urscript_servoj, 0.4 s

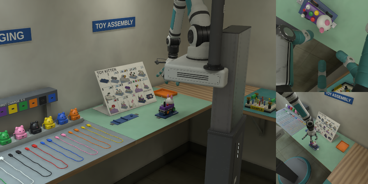R joints 48 33 126 0 21 75, 335 -301 218, 0 0 -100, -54 -84 0, 59, tips 0 -38 147, 113 -36 129, 22 31 147, -22 31 147, -112 -37 130. Torso joints 871. Base. Camera -467 1634 811, 45 -84 -30, -88 -48 0
servoj([0.8317, 0.5734, 2.1984, 0.0061, 0.3677, 1.3081])
rq_move(159)
set_thumb([0.000, -0.038, 0.147])
set_index([0.113, -0.036, 0.129])
set_middle([0.022, 0.031, 0.147])
set_ring([-0.022, 0.031, 0.147])
set_little([-0.112, -0.037, 0.130])
set_torso([0.871])
set_base([0.000, 0.000, 0.0000])

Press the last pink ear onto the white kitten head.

halt
